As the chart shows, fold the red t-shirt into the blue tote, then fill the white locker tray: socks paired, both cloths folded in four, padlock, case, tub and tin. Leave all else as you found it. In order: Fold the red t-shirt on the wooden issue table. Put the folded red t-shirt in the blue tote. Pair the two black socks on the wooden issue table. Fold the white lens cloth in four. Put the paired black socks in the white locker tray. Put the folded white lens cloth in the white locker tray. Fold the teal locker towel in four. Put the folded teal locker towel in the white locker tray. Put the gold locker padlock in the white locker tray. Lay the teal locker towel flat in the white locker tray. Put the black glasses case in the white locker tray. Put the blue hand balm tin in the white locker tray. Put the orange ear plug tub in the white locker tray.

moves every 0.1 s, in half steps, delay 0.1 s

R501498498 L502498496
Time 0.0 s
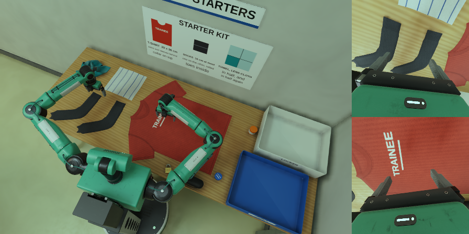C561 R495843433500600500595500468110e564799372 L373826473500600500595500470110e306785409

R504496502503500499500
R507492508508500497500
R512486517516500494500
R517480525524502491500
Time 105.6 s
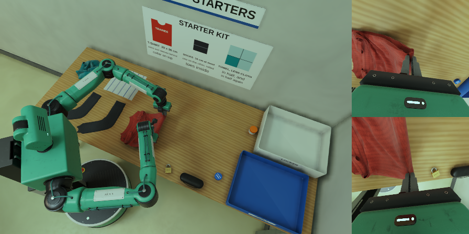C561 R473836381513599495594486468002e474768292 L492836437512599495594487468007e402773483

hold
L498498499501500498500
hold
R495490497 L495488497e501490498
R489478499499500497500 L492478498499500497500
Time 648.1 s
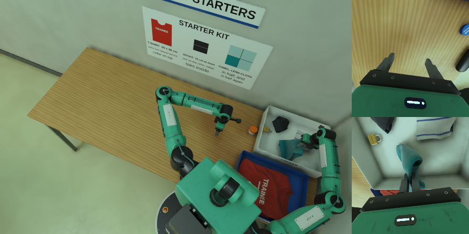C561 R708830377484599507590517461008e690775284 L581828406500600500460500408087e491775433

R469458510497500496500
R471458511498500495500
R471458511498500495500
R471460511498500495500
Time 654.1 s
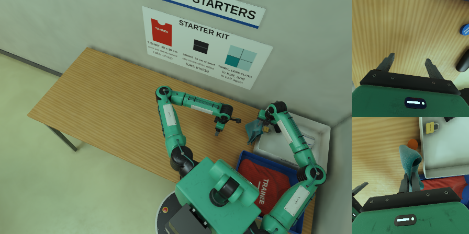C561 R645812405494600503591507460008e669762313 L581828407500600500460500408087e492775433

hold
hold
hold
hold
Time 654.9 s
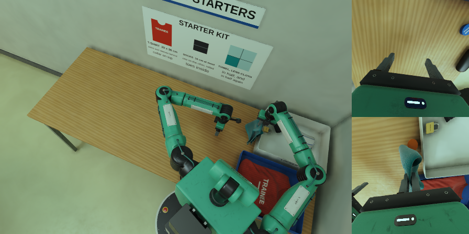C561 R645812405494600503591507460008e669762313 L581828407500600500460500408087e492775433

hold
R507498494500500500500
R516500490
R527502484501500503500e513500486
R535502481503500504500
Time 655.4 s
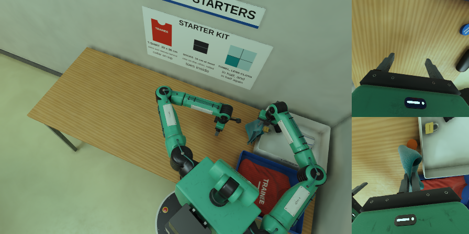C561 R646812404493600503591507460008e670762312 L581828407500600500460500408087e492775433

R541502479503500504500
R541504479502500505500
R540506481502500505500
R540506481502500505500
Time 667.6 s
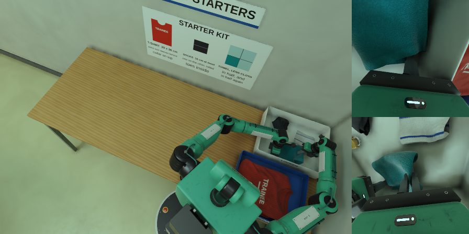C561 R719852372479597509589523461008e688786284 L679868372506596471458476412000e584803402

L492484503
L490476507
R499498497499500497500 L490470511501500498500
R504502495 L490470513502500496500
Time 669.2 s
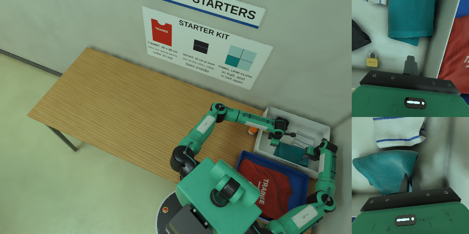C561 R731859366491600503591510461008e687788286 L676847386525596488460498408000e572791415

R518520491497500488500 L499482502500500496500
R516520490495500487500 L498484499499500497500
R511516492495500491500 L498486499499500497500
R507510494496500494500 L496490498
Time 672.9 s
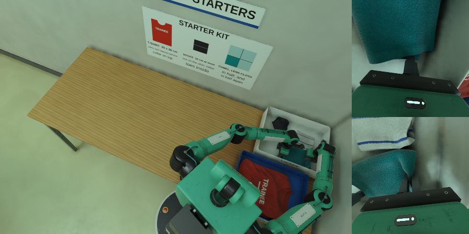C561 R736865364500600500592500460008e686790288 L690868372498597475459476412000e599798384

L494500480
L494500484
hold
hold
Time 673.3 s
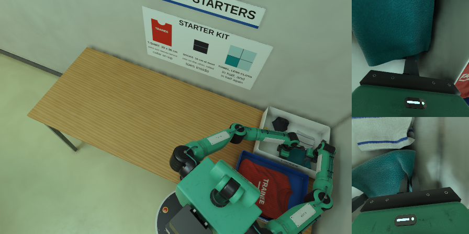C561 R736865364500600500592500460008e686790288 L690868369499597475459476412000e598799384

hold
R496500498499500497504
R499498497501500498510
R499498497501500498504
R499496497499500497503
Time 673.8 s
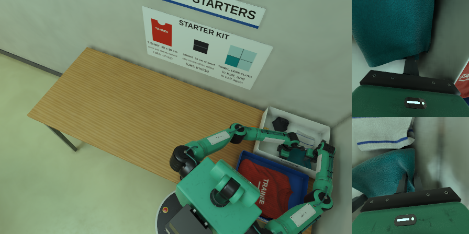C561 R736865364500600500592500460018e686790288 L690868369499597475459476412000e598799384

R499494497
R501494498499500497515
R501494498499500497500
R499492497497500496504
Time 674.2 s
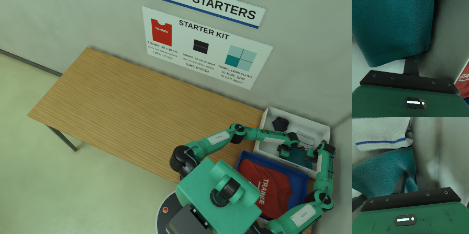C561 R737864364501600499592498460030e686789287 L690868369498597475459476412000e598799384

R502488496496500494500
R506486496496500489500
R512480492494500484500
R513474491491500481500
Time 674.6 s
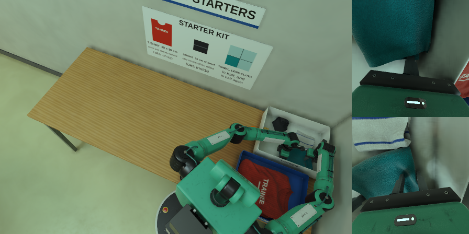C561 R738863363506600497592494460034e687788287 L690868369498597475459476412000e598799384

R512466492493500481500
R509462495493500486500e498474508
R506454496497500492500
R499446497
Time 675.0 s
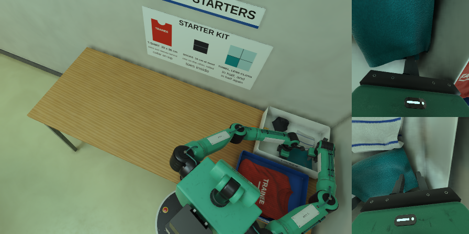C561 R741857362518598492590480461034e688783286 L690868369498597475459476412000e598799384

R496442498
R496444500501500503500
R496454500
R496468500501500503500
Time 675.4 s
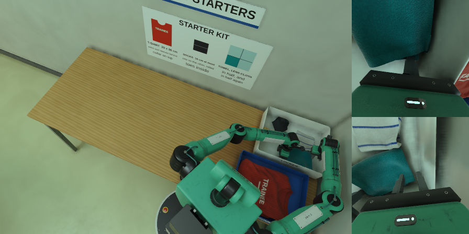C561 R742846361519598492590480461034e690777284 L690868369498597475459476412000e598799384

R496482500
R498492499
hold
hold
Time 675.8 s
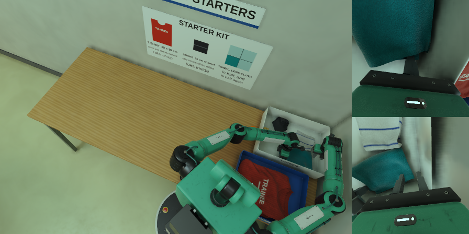C561 R741842362517598493590481461034e690775283 L690868369498597475459476412000e598799384

hold
hold
R496498500
R495498502
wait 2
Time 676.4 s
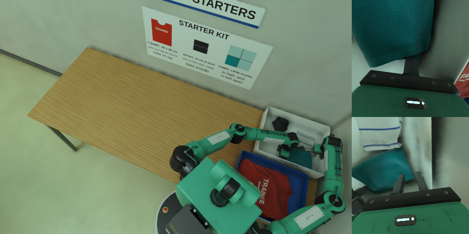C561 R741842362517598493590481461034e690776283 L690868369498597475459476412000e598799384

hold
L496498500
L496494500
L493490501
R496496498 L492484503
R496494500 L491478505
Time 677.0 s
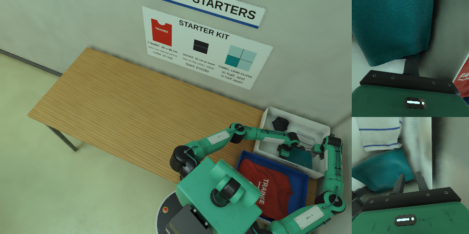C561 R741842362517598493590481461034e690776283 L690867369498597475459476412000e598798385

R494492499 L489476504501500498500
R491486500 L487472509502500496500
R488480501503500499500 L484468515503500493500
R486476502504500500500 L483464518504500491500
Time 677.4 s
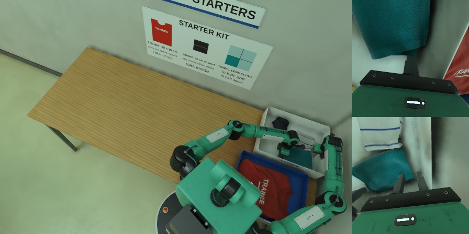C561 R741841362518598493590481461034e690775283 L688862371500597475459478411000e595797389

R484476501504500500500 L483462518505498489500
R481474502504498502500e502484496 L482458520505498489500
R479470503504498502503 L481454522506498487500e469482543
R474464503504500502500 L480448524509498486500e466472544
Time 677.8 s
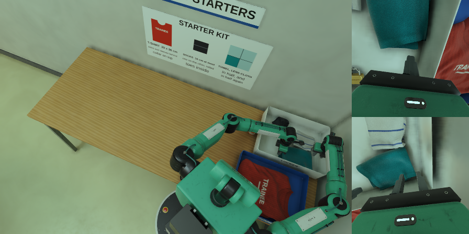C561 R738836362517598496590483461034e691772280 L685855375508598479459485410000e589794399

R467462504505500503500 L481442526509498485500
R465464504505500503500 L479444526508496484500
R468464503504500502503 L482444525508496484500
R474472503504500502500 L483458518506498487500
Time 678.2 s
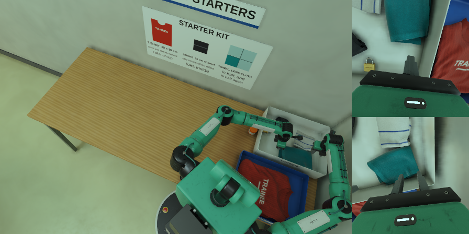C561 R732829363516599499591485460040e693768276 L682843380520597486460495409000e581789409

R481480502 L488470512504500491500
R489490499 L495484506
L497492501501500498500
hold
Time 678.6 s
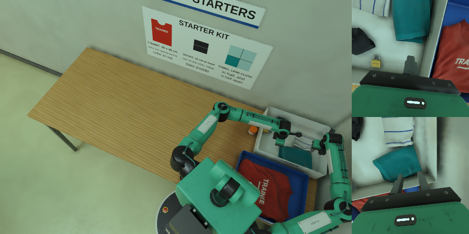C561 R729826364515599501591486460040e693766275 L680838383525596489460500408000e576786414

hold
hold
B493500500
B482500500
B468500500
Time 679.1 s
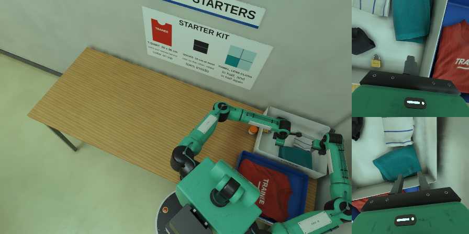C561 R729826364515599500591486460040e693766274 L680838382525596489460500408000e575786414

B457500500
B446500501
B440500501
B436500501
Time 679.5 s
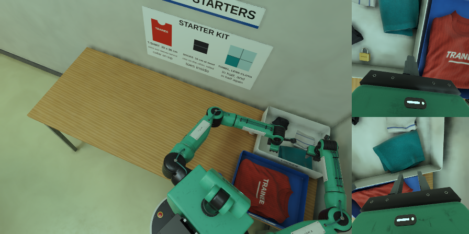C561 R716826352515599501591486460040e680766262 L667838371525596489460500408000e562786403

B435500500
B436500500
B440500500
B448500501
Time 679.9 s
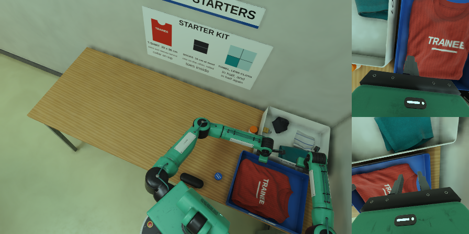C561 R696826334515599501591486460040e660766245 L646838353525596489460500408000e542786384

B458500501
L501502503 B469500500
B482500500
hold
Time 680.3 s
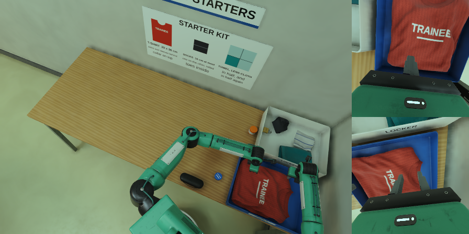C561 R681825322515599501591486461040e646766234 L632838341525596489460500408000e528786372

hold
hold
hold
hold
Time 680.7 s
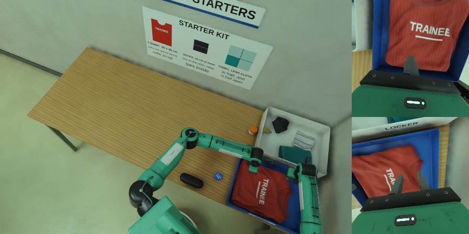C561 R681827322515599500591487461040e645766233 L632839340525596489460500408000e527786371

hold
hold
hold
hold
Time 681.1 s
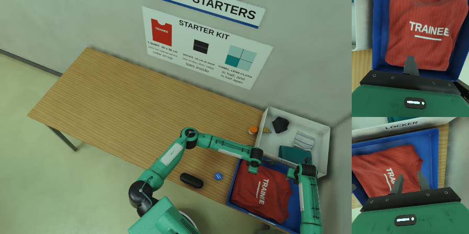C561 R681826321515599501591486461040e645766232 L631838340525596489460500408000e527786371

hold
R485498500500500500503 L479496497502500501510
R472498503499500502505 L460496497501500503514
R455500508501500503500 L435494496502500505500
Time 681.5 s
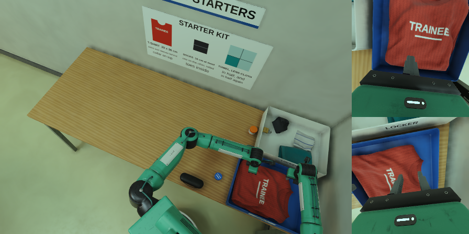C561 R680826322515599501591486461043e645766232 L630838340525596489460500408008e526786372

R441502512501500503503 L417492492502500505510
R434504513500500504500 L405492491503500508500
R432502513500500504504 L400492491503500508510
R434502513500500504500 L400492491503500508500e444490531
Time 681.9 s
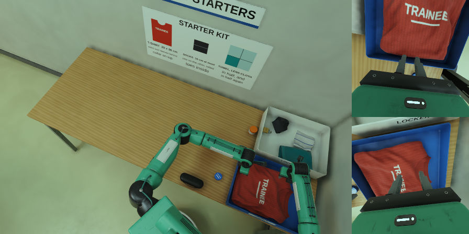C561 R669827324513599501591489461048e645767232 L615837339521597491460500408024e516786378

R434504513500500504503e495500515 L402494492503500508510e442486530
R432504513500500504500 L402494492502500510500
R432502513500500504504 L401492489502500510511
R432504513500500504500 L401492489503500508500
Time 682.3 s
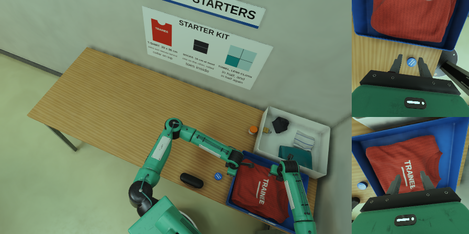C561 R656828327510599501591491460055e645767234 L595836337516598493460500408044e504784385

R433504511500500504503 L405492491503500508508
R429508511500500504500 L409496491503500508500
R424510511500500504503e491508524 L417500490503500508507
R418516510500500504500 L427506490503500508500
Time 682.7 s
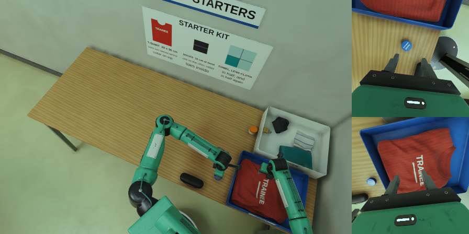C561 R642829330507600501592494460062e644768237 L576835335511599495461500408063e491783389

R412520510500500504504 L434508489501500507507
R407524510 L439512489502500505500
R407522510500500504503 L440510487502500505507
R408524508e483508536 L439510489502500505500
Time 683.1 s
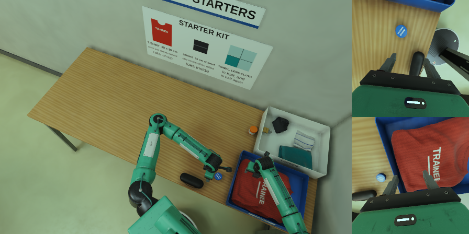C561 R624834332505600501592496460069e641771242 L561837334507600497461500408077e482783390

R408522508498500504504 L441510490502500505507
R407520510498500504500 L441510490502502505500e465500504
R407522510500500504503 L442510488502500505506e465498504
R408524508 L440512487502500505500e463500503
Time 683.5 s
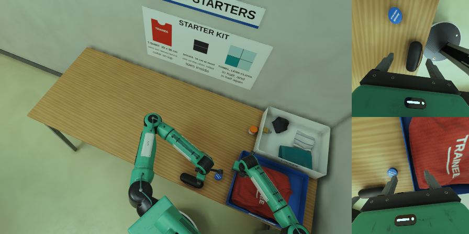C561 R605839335503600500592498460076e638772249 L549839332504600499460500408091e475783391

R415522507501500503500 L444510487502500505503
R433516506 L456506490
R453510502499500502500 L470504493501500503500
R477504498 L485502495
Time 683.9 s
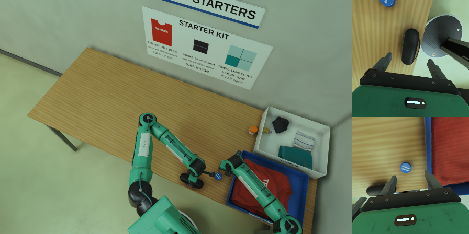C561 R588844337501600500592499460079e632776257 L538841330501600500460500408100e468784392

R493500497 L495500496
hold
hold
hold
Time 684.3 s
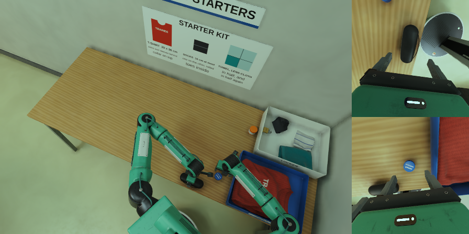C561 R585845337501600500592499460079e631777259 L536842330500600500460500408100e466784392

hold
R502498496
L502498496
R502498496
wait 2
